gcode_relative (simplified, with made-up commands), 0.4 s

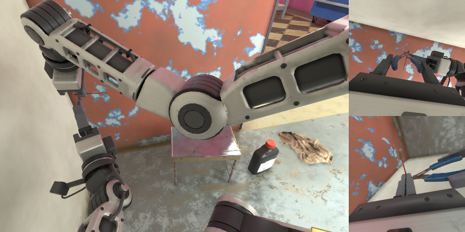R 632 -169 564, 36 -25 -90, -56 71 -43, 1. L 568 -110 531, 85 -49 19, -16 10 98, 73. Camera 202 77 838, 39 -66 -65, -87 -50 -1

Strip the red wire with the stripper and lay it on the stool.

T1 G91 G1 X-3.2 Y-7.2 Z-0.9 A-0.7 B0.2 C3.9 S0.2
T2 G91 G1 X0.0 Y0.0 Z0.0 A0.0 B0.0 C0.0 S62.7
